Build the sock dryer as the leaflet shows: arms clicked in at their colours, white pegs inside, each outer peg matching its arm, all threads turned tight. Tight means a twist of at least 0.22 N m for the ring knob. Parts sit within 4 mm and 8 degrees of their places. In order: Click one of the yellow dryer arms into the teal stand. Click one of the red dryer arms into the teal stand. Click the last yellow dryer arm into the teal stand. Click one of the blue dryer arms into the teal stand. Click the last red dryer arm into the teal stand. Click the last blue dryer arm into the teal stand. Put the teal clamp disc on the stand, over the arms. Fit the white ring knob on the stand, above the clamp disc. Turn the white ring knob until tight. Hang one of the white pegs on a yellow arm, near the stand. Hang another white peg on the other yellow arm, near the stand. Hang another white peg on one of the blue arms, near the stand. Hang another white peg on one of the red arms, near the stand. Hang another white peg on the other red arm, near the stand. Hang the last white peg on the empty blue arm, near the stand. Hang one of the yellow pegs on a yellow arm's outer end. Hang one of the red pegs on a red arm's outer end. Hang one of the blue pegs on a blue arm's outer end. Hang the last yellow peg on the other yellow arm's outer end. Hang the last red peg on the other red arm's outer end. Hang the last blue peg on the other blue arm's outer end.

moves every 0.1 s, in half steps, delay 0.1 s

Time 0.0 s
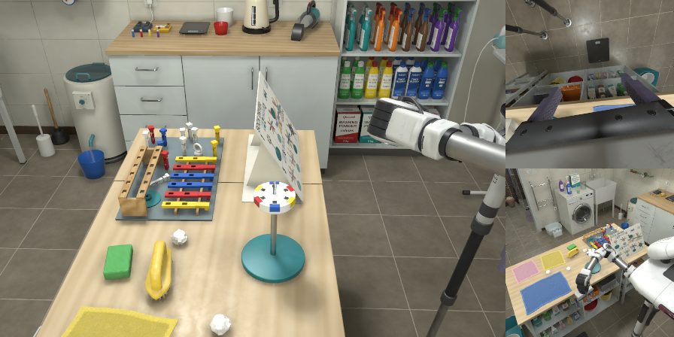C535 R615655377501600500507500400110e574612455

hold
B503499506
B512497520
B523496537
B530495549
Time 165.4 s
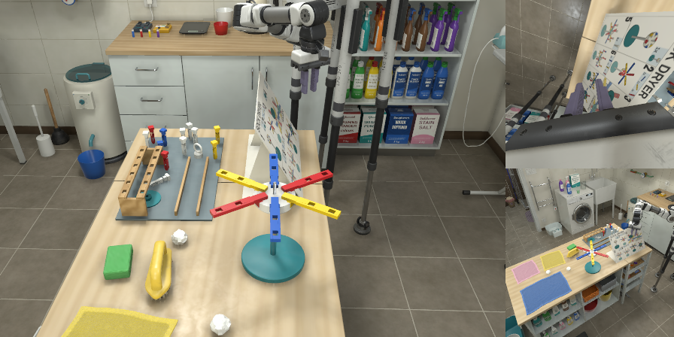C535 R544646566500600500413500450023e497610639

B514496506
B530492512
B542489516
B546489517
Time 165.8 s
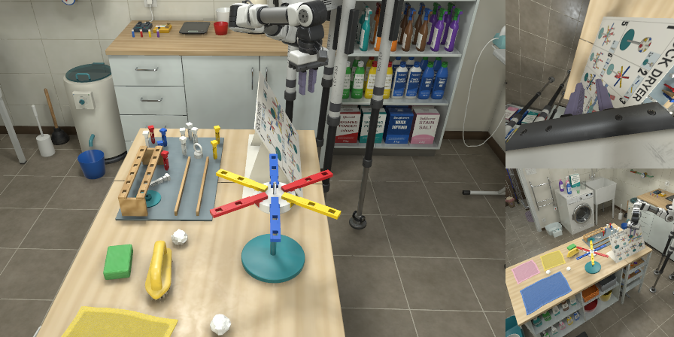C535 R541646562500600500414500448023e493610636

B540490515
B526493510
hold
hold
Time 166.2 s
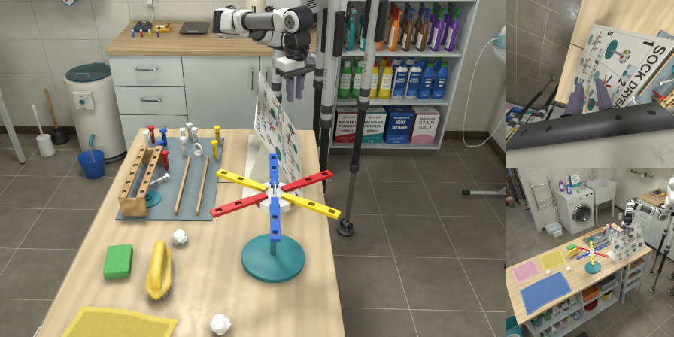C535 R532646554500600500416500445023e481610625

hold
hold
hold
hold
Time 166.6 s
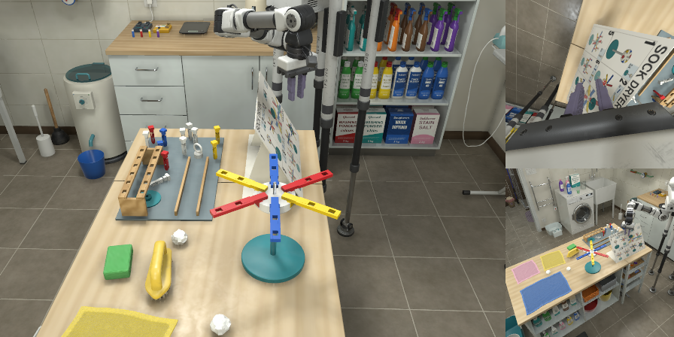C535 R533646554500600500416500445023e481610625

hold
hold
hold
R488500497498506498523
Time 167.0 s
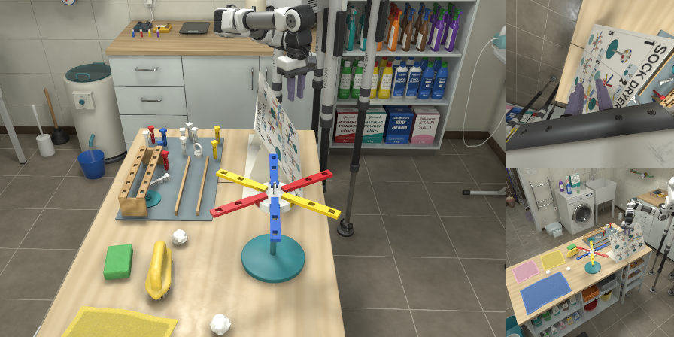C535 R533646554500600500416500445023e481610625

R471498491494512497500
R444498484489524493500
R419500477483536492500
R400500470479544492500
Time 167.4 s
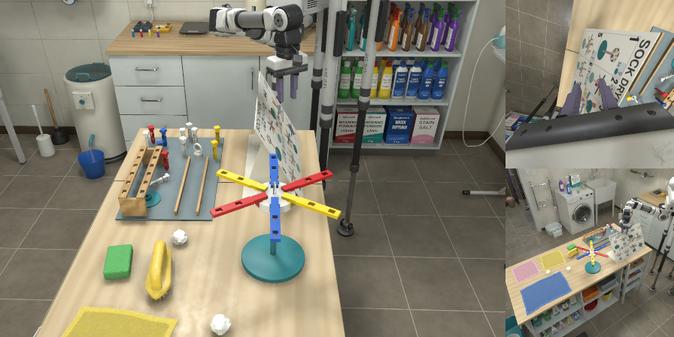C535 R524646552503600494410500457040e477610628

R392500469477548492500
R388506468475548495500
R388516468475548497500
R390530470476546501500
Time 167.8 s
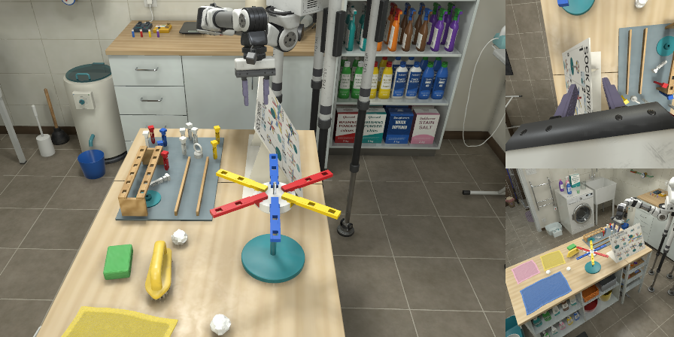C535 R501647545502597475400500491046e466612638

R392542471474546503500
R397552473472552505500
R398560473471558509500
R405568474471558513500e482526516
